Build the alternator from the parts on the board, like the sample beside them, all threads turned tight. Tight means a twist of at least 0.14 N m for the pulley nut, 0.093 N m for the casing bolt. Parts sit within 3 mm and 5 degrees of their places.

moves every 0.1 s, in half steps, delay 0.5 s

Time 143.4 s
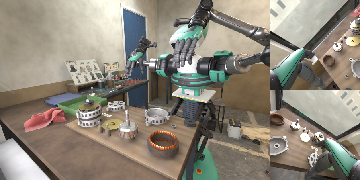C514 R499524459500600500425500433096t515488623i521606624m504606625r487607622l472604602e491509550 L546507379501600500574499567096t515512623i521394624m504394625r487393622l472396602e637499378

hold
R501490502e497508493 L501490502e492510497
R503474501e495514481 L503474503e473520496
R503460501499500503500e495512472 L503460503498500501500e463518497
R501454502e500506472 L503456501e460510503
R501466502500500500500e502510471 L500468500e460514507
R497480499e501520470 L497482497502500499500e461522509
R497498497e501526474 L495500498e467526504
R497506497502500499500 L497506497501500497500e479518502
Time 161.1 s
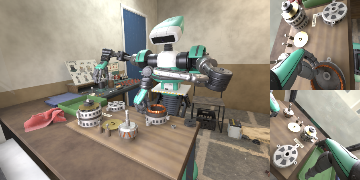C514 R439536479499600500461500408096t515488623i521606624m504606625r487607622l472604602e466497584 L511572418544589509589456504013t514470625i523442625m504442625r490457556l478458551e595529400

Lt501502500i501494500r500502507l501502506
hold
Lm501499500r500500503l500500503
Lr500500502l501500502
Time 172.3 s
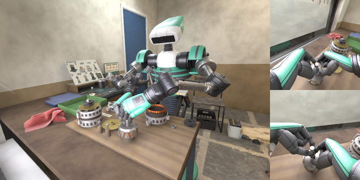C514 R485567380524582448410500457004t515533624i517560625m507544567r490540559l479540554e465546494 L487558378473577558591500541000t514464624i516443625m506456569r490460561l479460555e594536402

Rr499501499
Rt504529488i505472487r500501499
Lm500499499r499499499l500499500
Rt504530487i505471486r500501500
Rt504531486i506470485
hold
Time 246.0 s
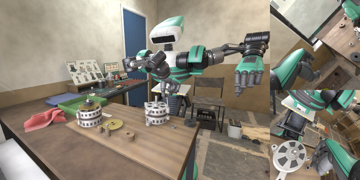C514 R538551408498600501579501562001t519535606i520557608m507545563r490543556l478541551e490511464 L597537371501600500573499568019t515477624i515429625m506456574r490460566l479461560e674490447

R500502500e504486500
R500502500e501488502
hold
R498502501
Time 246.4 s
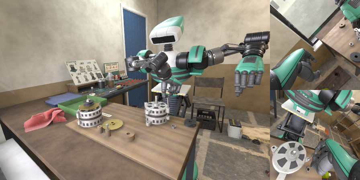C514 R539552408497600508578497562001t519535606i520557608m507545563r490543556l478541551e495510463 L597537371501600500573499568019t515477624i515429625m506456574r490460566l479461560e674490447

R498502501
R500504500
hold
R501502502
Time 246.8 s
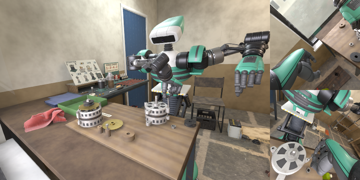C514 R539552408497599510578496562001t519535606i520557608m507545563r490543556l478541551e497508462 L597536371501600500573499568019t515477624i515429625m506456574r490460566l479461560e674490447

R501502502
R500502500
R500502500
R500502500
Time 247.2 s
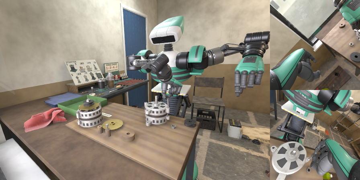C514 R539553408497599510578496562001t519535606i520557608m507545563r490543556l478541551e497509462 L597537371501600500573499568019t515477624i515429625m506456574r490460566l479461560e674490447

hold
hold
hold
R501502502
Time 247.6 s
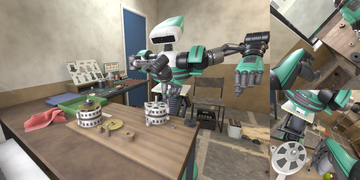C514 R539553408497599510578496562001t519535606i520557608m507545563r490543556l478541551e497509462 L597537371501600500573499568019t515477624i515429625m506456574r490460566l479461560e674490447

R501508502
R498510501
R498510501
R498510501
R501512502
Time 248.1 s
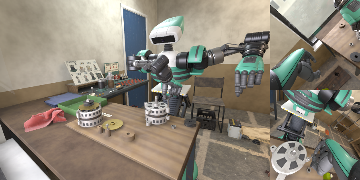C514 R539554408497599510578496562001t519535606i520557608m507545563r490543556l478541551e497509462 L597537371501600500573499568019t515477624i515429625m506456574r490460566l479461560e674490447

R500512500t501507497i500492495
R500510500
R500510500
R501510502
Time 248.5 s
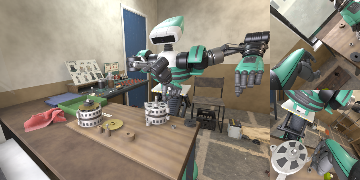C514 R539556408497599510578496562001t519535606i520557608m507545563r490543556l478541551e497510462 L597537371501600500573499568019t515477624i515429625m506456574r490460566l479461560e674490447

R501512502
R500510500
R500510500
R500512500
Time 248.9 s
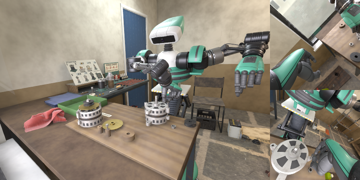C514 R539558408497599510578496562001t519535606i518557608m507545563r490543556l478541551e497511462 L597537371501600500573499568019t515477624i515429625m506456574r490460566l479461560e674490447

R498512501
R498512501
R499512503500502500500
R499512503
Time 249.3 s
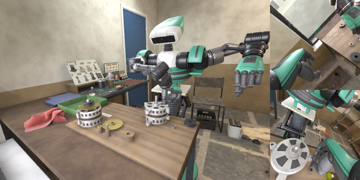C514 R539561408497599510578496562001t519535606i518557608m507545563r490543556l478541551e497513462 L597537371501600500573499568019t515477624i515429625m506456574r490460566l479461560e674490447

R498510501
R498498501
hold
hold
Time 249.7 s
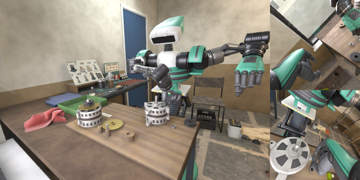C514 R539563408497599510578496562001t519535606i518557608m507545563r490543556l478541551e497514462 L598537371501600500573499568019t515477624i515429625m506456574r490460566l479461560e674490447

hold
hold
hold
R498498501500510500500
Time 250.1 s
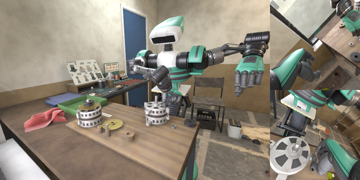C514 R539564408497599510579496562001t519535607i518557608m507545563r490543556l478541551e497515462 L598537371501600500573499568019t515477624i515429625m506456574r490460566l479461560e674490447

R498498501500548500500
R496498501500586500500
R494496502499606498500
R497496503501612497500
R499496503501612497500
R499498503500612500500
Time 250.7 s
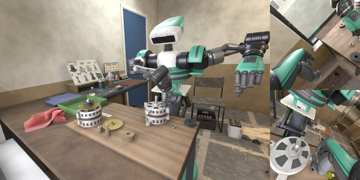C514 R539564408497599510580496560001t519535607i518557608m507545563r490543556l478541551e496515463 L598537371501600500573499568019t515477624i515429625m506456574r490460566l479461560e674490447

R500498504500612500500
R500498504497608499500
R500498506496602501500
R500500506499604503500
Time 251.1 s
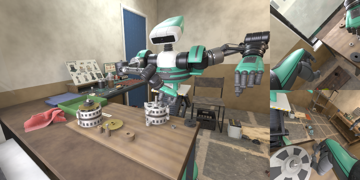C514 R538564407503600509600497497001t519535607i518557608m507545563r490543556l478541551e474517474 L597537371501600500573499568019t515477624i515429625m506456574r490460566l479461560e674490447

R502498506503614497500
R503498501500620496500
R502498499500616500500
R501498497501612502500
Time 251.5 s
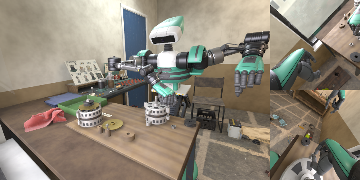C514 R538564407508600504568498427001t519535607i518557608m507545563r490543556l478541551e461508485 L597536371501600500573499568019t515477624i515429625m506456574r490460566l479461560e674490447

R500500500501612502500
R500500500501604502500
R501498502501564504500
R502498499501526504500
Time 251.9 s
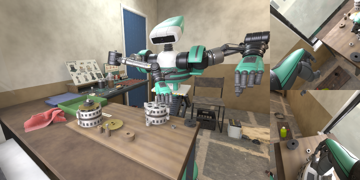C514 R538564408510600497497498400001t519535607i518557608m507545563r490543556l478541551e464500482 L597537371501600500573499568019t515477624i515429625m506456574r490460566l479461560e674490447

Rt500509496i502491495
R501500502
Rt500506497i501495497e501486502
Rt500502499i500498499
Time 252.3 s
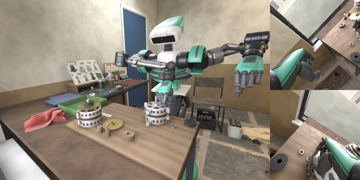C514 R538564408506599490429497430001t519534607i519556608m507545563r490543556l478541551e479503471 L597537371501600500573499568019t515477624i515429625m506456574r490460566l479461560e674490447

Rt500499500i499500500
Rt500498500i500501500
Rt500497500i500502500
Rt500497500i499503500
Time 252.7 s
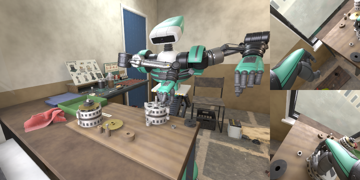C514 R538563408503599490421497439001t518535607i519557608m507545563r490543556l478541551e482504469 L597537371501600500573499568019t515477624i515429625m506456574r490460566l479461560e674490447

Ri499505500m500499505r500498503l500499503
Rm500498507r500499503
Rm500498508r500498506l501498506
Rt499499500m500500506r500499504l501499503
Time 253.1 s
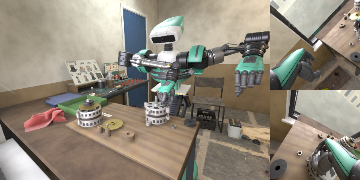C514 R538564408503599490421497438002t518534607i518558608m507545563r490543556l478541551e482502469 L598537371501600500573499568019t515477624i515429625m506456574r490460566l479461560e674490447

hold
Rm500500502r500500502l500500502
R500500500500494500500r500500502
R499500498500460500500r500500502
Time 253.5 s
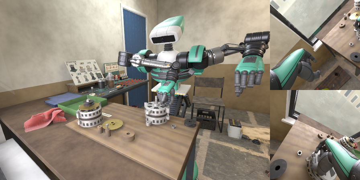C514 R538563408503600491421497438007t518531607i518562608m507544567r490542558l478540553e482502469 L597537371501600500573499568019t515477624i515429625m506456574r490460566l479461560e674490447

R499500498499420498500r500500502l501500502
R498498501499396498500e417492558
R499498503499388498500
R500496500497388499500r500499501e433502560
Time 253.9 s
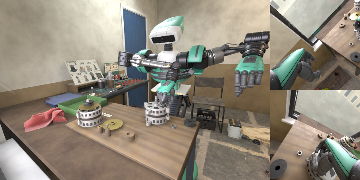C514 R538563408503600491421497438008t518531607i518563608m507543573r490541562l478539556e482502469 L597537371501600500573499568019t515477624i515429625m506456574r490460566l479461560e674490447

R502496499497390499500e454494548
R502498499497400497500
R501496497497414497500
R500496494497422497500
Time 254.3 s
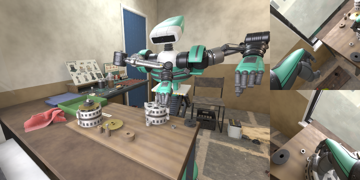C514 R538564407507600494457497410008t517530607i518563608m507543574r490541565l479539559e472501476 L598537371501600500573499568019t515477624i515429625m506456574r490460566l479461560e674490447

R500498496499422498500e505536490
R501500497499420498500
R501498497497414499500
R501500497498402501500e548552453
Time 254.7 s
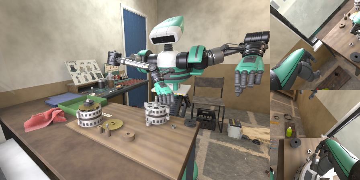C514 R538564408509600501531498405008t517530607i518563608m507543574r490540566l479539559e462501485 L597537371501600500573499568019t515477624i515429625m506456574r490460566l479461560e674490447

R504500499498392501500
R504498499500388500500
R504500500500388500500e610504431
R503500501498388501500
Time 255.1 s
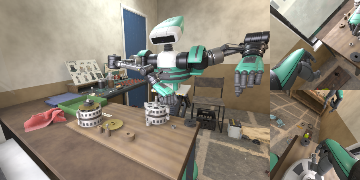C514 R538564407508600506577498436008t517530607i518563608m507543574r490540566l479539559e462508484 L597537371501600500573499568019t515477624i515429625m506456574r490460566l479461560e674490447

R503500501498406501500
R501500502501446502500
hold
R496500500499498503500
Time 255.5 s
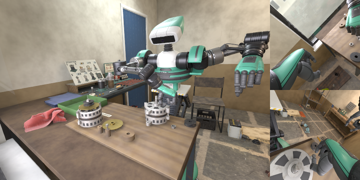C514 R538564407503599510600497503008t517530607i518563608m507543574r490540566l479539559e475517472 L597537371501600500573499568019t515477624i515429625m506456574r490460566l479461560e674490447

hold
R500502500494500500500t500505500i501495500
R500506500485500500500
R498508501482500498500i501495500
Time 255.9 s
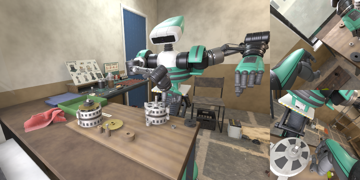C514 R539563408498599510579495561008t517530607i518563608m507543574r490540566l479539559e496516463 L598537371501600500573499568019t515477624i515429625m506456574r490460566l479461560e674490447

R498504501489500498500
Rt500501500i499500500
Rt500501498i500496498r500500499
R500502500500516500500m500500499r500500498l500500499
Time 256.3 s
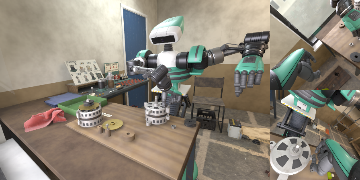C514 R539564408497600508579497562006t517531607i518562608m507543574r490540566l479539559e496516463 L597537371501600500573499568019t515477624i515429625m506456574r490460566l479461560e674490447

R497502499500556500500t501502498i501495498m500500498r500501498l500500498
R496500500500592500500r500501498
R496500500500608500500t501503498i501495498m500501498l500501498
R496500500502612499500t501504498i501494498r500500498
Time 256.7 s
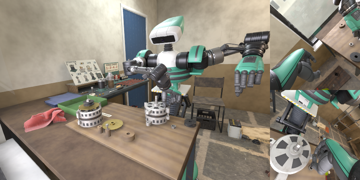C514 R539565407498600500578502562001t517535607i518559608m507543574r490540566l479539559e491516465 L597536371501600500573499568019t515477624i515429625m506456574r490460566l479461560e674490447

R496500501501612497500i501493497m500500498
R496500501499612498500t500505498m500500498r500500498l501500499
R497500503500612500500t500506497i501492496
R498500505502610499500m500500498r500501498l500500498
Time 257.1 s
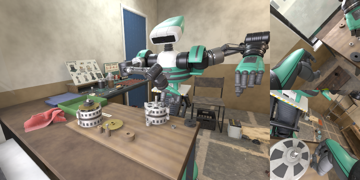C514 R539565407497600500595503532001t518535606i519558607m507543572r490541564l479539558e481518469 L598537371501600500573499568019t515477624i515429625m506456574r490460566l479461560e674490447

R498502505502610499500t501507496i502491495
R498502505502610499500t501508496i502490495m500500498r500501498
R498502505500612500500l500501499
R500502504500612500500t501509495i502489494m500500498r500500498l500501499
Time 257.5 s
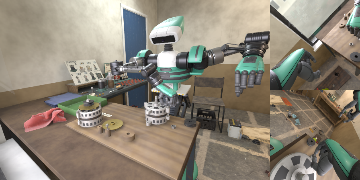C514 R538565407498600502589503455001t518535606i518558608m507544570r490541562l479540556e465516481 L598537371501600500573499568019t515477624i515429625m506456574r490460566l479461560e674490447

R500502504501612502500l500501498
R500502504501612502500t501510495i502488494m500501498r500501498
R499502503501612502500t501511494i502488493m500501498
R499502503501596502500l501500499
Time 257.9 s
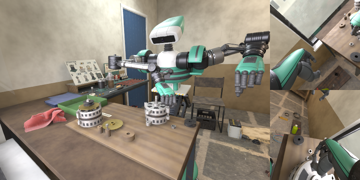C514 R538565407500600503532503405001t517535606i519558608m507544567r490542560l478540554e463507482 L598537371501600500573499568019t515477624i515429625m506456574r490460566l479461560e674490447

R501502502501556502500t501510494m500500498r499500499
Rt501510495i499490494
Rt501509495
Rr500501499l500501499
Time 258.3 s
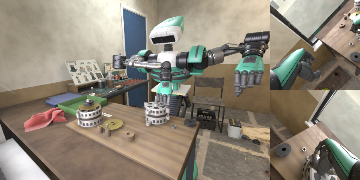C514 R538565407503600501456502410001t518535606i519558608m507544565r490542558l478541552e474507473 L597537371501600500573499568019t515477624i515429625m506456574r490460566l479461560e674490447

Rt501506497i500494497e502490499
Rt501501500i501499500r500499500l500500501
Rt501499500i501501500r500499501l500499501
Rt500498500i500502500
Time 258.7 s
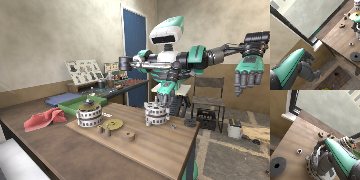C514 R538565408503600499422502438001t518535606i522557608m507545563r490542557l479541552e483509468 L597537371501600500573499568019t515477624i515429625m506456574r490460566l479461560e674490447

Rt500497500i500503500
Rt500497500i501503500
Ri499504500m500499504r500500502l501500501
Rm500498507r500499504l501497503
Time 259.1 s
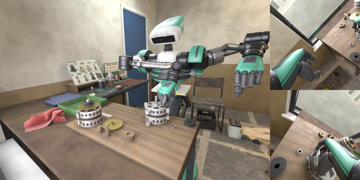C514 R538565408502600500422502438001t518534606i520557608m507545563r490543556l478542551e483508468 L598537371501600500573499568019t515477624i515429625m506456574r490460566l479461560e674490447

Ri498502500m500499508l501498505
Ri498501500m499500506r500497504l500500504
R500500500500484500500m499501504r500498504l501500503
R500500500500444500500t500500501l500500502
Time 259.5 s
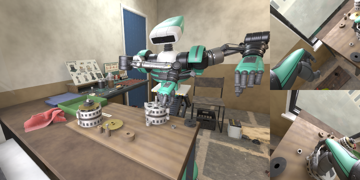C514 R538565408502600500422502438006t518531606i521560608m507545563r490542557l478541552e483508468 L597537371501600500573499568019t515477624i515429625m506456574r490460566l479461560e674490447

R498500501500408500500m500500502l500500502e432488541
R498498501499392498500r500501501
R500498500499388498500r500501501
R502496499497388499500r500501501e438504555
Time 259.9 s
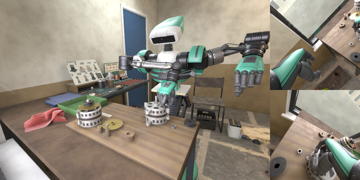C514 R538565408502600500422502438007t518531606i519563608m506543571r490540561l478539556e483508468 L597537371501600500573499568019t515477624i515429625m506456574r490460566l479461560e674490447

R502496499497392499500
R501496497497400497500r500500501e471498531
R499498498499404496500
R499498496499408496500
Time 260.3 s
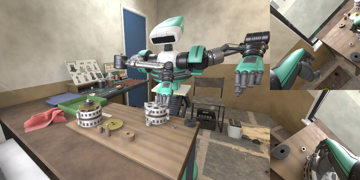C514 R538565408502600502465503406008t518531607i518563608m506543574r490539564l478539559e472507474 L597537371501600500573499568019t515477624i515429625m506456574r490460566l479461560e674490447

R501500497499408498500
R501500497497404499500
R501498497497396499500
R501500497497392499500e558530451
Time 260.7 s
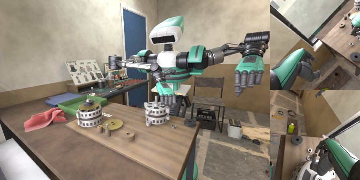C514 R538565408499600503539503408008t518531607i518563608m506543574r490540566l478539559e463507483 L597537371501600500573499568019t515477624i515429625m506456574r490460566l479461560e674490447

R502500499498390501500
R503500501498388501500
R503500501498388501500e601484441
R501500502500412500500
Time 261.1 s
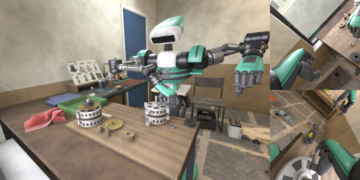C514 R538565407498600503587503451008t518531607i518563608m506543574r490540566l478539559e465514481 L597537371501600500573499568019t515477624i515429625m506456574r490460566l479461560e674490447

R500498500501454502500
hold
hold
hold
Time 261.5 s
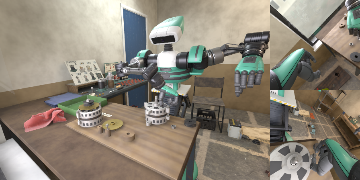C514 R538565407498600501596502526008t518531607i518563608m506543574r490540566l478539559e479519470 L597537371501600500573499568019t515477624i515429625m506456574r490460566l479461560e674490447

hold
R500498500497500499500t499505500i500495500
R500500500497500497500
R500500500497502497500t500504500i501495500
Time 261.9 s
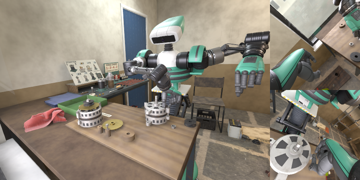C514 R539565408498600501578501562008t518531607i518563608m506543574r490540566l478539559e491517465 L598537371501600500573499568019t515477624i515429625m506456574r490460566l479461560e674490447

Ri500497500
Rt501500498i501497498
Rt501508494i502489493m500500498r500501498l501500498
R500500500500522500500t502515490i504483489m500500497r500500497
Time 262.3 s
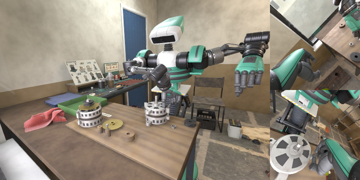C514 R539565407498600500578502562006t518532607i518562608m506543574r490540566l478539559e490516465 L598537371501600500573499568019t515477624i515429625m506456574r490460566l479461560e674490447

R499500498500564500500t502517490i504482488m500500497r500500497l501500497
R497500499500598500500t502518490i504481488m500500497r500500497
R497500499502610499500t502517491i504482489m500500497r500500497l501500498
R497500499501612497500t502516491i504483489m500500497r500500497l500500498
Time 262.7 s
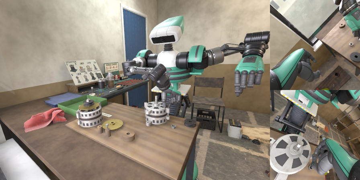C514 R539565407499600499579501561001t518535607i518559608m506543574r490540566l478539559e489517465 L597537371501600500573499568019t515477624i515429625m506456574r490460566l479461560e674490447

R498500501501612497500t501514492i503485490m500500497r500500497l500500498
R499500503500610500500t501512493i503487492m500500497l500500498
R499500503502610499500t501511494i503488493m500500497r500501497l500501498
R500500504502610499500t501510495m500500497l500501498
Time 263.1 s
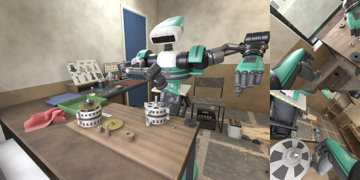C514 R539565407498600499596502527000t518535606i518558608m506543571r490540562l479540556e479519471 L597537371501600500573499568019t515477624i515429625m506456574r490460566l479461560e674490447

R500500506502608499500t501509495i500490494m500501498
R501502504501608502500t502508496i494494496r499501499l500501499
R498502501501610504500t503506496m500501499
R493502498501612502500t502506497r500502499
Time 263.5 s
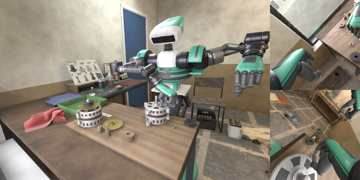C514 R538565407498600500587502451000t518535606i518558609m506543567r490540559l479540553e465516482 L597537371501600500573499568019t515477624i515429625m506456574r490460566l479461560e674490447

R494502500501614502500
R494502502503614501500
R494502502503614503500
R497500503503590503500
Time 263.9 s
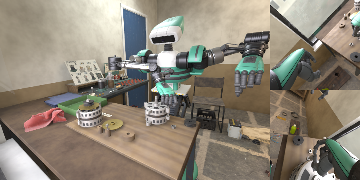C514 R539565407500600502529502404000t516536606i522557608m506544564r490541557l478541551e464508482 L598536371501600500573499568019t515477624i515429625m506456574r490460566l479461560e674490447

R497500503501548504500
hold
hold
hold
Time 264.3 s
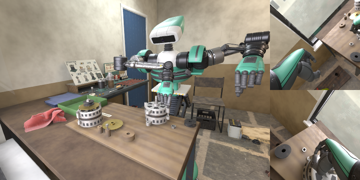C514 R538565407501600501452502412001t518535606i519557608m506545563r490543556l478541551e476509472 L598537371501600500573499568019t515477624i515429625m506456574r490460566l479461560e674490447

R499498503500500500500
hold
hold
hold
